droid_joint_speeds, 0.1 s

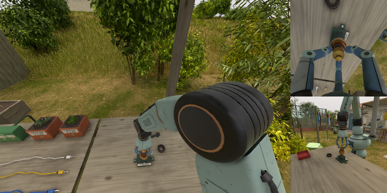R joints -36 27 114 -6 35 -138, 357 264 943, 0 0 -100, -100 2 0, 39, tips 0 -28 147, 24 13 146, -24 14 147. Torso joints 308. Base. Camera 57 220 1576, 80 10 -59, 12 -99 0

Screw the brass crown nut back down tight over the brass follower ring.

[-0.01, 0.00, 0.00, -0.01, 0.00, -1.14, 0.73, 0.000, 0.000, 0.000, 0.000, 0.000, 0.000, 0.000, 0.000, 0.000, 0.000, 0.000, 0.000, 0.00]
